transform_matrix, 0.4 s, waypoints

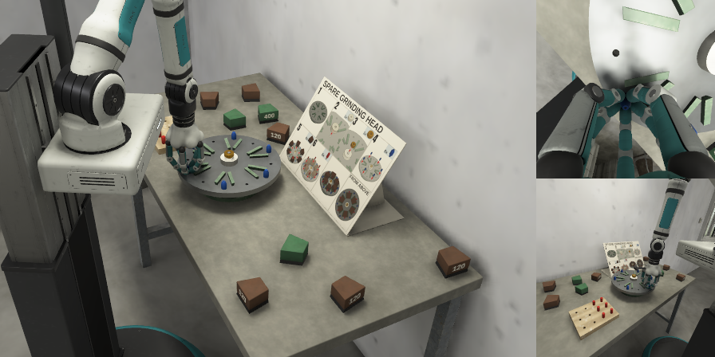R 191 314 95, 0 0 -100, 56 -83 0, 14, tips 0 -16 145, 15 -5 146, 9 12 147, -9 12 146, -15 -5 146. Base. Camera 475 -1098 1082, -3 81 -58, 100 5 2
matrix: 0.825 0.565 0.001 0.191 0.565 -0.825 0.000 0.314 0.001 0.000 -1.000 0.095; gripper: 0.014; thumb: 0.000 -0.016 0.145; index: 0.015 -0.005 0.146; middle: 0.009 0.012 0.147; ring: -0.009 0.012 0.146; little: -0.015 -0.005 0.146
base: 0.000 0.000 0.000

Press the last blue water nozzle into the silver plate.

matrix: 0.828 0.561 0.001 0.222 0.561 -0.828 0.004 0.285 0.003 -0.003 -1.000 0.135; gripper: 0.042; thumb: 0.000 -0.031 0.146; index: 0.029 -0.009 0.146; middle: 0.018 0.024 0.146; ring: -0.018 0.024 0.146; little: -0.029 -0.009 0.146
